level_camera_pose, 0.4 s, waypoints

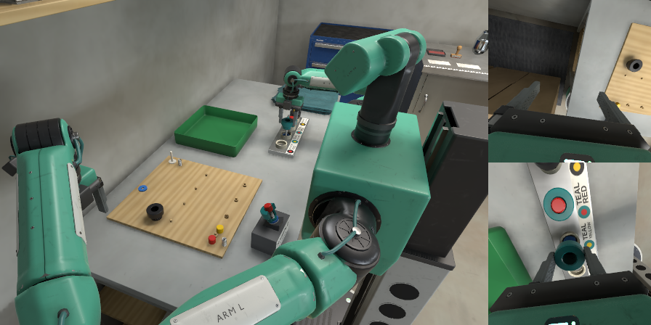R 208 664 1198, 1 100 0, 91 -1 -40, 53. L -324 488 421, -1 100 0, 35 0 94, 110. Camera 767, 1 60 80, 100 -2 0
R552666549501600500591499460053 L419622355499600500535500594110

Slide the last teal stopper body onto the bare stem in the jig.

R552674549501600500591499460044
